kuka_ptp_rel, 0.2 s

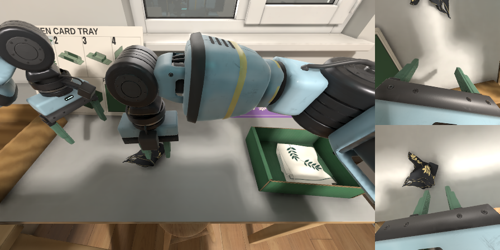R joints 132 2 -85 93 96 -95 88, 443 75 844, 0 0 -100, 7 -100 0, 38. L joints 125 53 -74 105 94 -104 -67, 517 284 862, -1 0 -100, -87 49 0, 90. Torso joints 253. Base. Head 0 46. Camera 240 0 1154, 70 0 -72, 0 -100 0

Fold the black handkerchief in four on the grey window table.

R: PTP_REL {A1 -0.23, A2 -1.57, A3 -1.61, A4 -1.58, A5 -0.42, A6 1.48, A7 -3.19}
L: PTP_REL {A1 0.27, A2 0.00, A3 0.15, A4 0.05, A5 0.18, A6 -0.23, A7 0.08}
SET_torso({t1 -2.0})
